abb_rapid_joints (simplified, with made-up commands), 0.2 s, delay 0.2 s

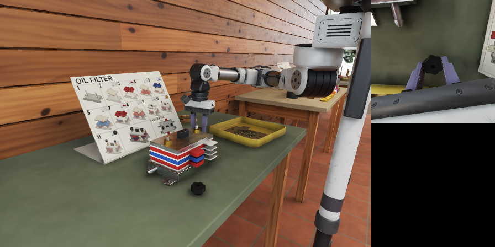R joints 50 85 -87 129 88 -96 -19, 604 93 55, 0 0 -100, 99 14 0, 35. Torso joints 592. Base. Camera 96 832 346, 59 -76 -29, -79 -62 2
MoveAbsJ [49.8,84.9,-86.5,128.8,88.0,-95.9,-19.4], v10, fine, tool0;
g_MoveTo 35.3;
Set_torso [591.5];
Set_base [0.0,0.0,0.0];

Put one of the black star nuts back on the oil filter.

MoveAbsJ [49.0,85.2,-85.4,129.2,89.0,-96.5,-37.2], v30, fine, tool0;
g_MoveTo 25.0;
